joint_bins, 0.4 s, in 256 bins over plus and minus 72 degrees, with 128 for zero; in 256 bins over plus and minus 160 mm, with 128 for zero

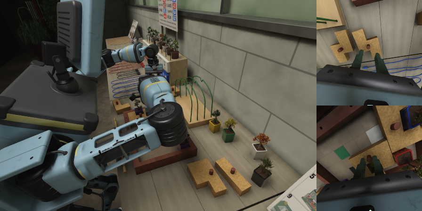R joints 131 5 -95 98 -80 85 -73, 424 56 76, 0 1 -100, 27 96 1, 23. L joints 133 58 -93 92 97 -96 99, 540 373 120, 0 -2 -100, -91 42 -1, 34. Torso joints 355. Base. Camera 293 -581 601, 21 80 -56, 95 -31 -8

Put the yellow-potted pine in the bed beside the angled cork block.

137 133 133 121 128 137 109 148 128 128 128 128 128 128 128 78 128 128 128 128
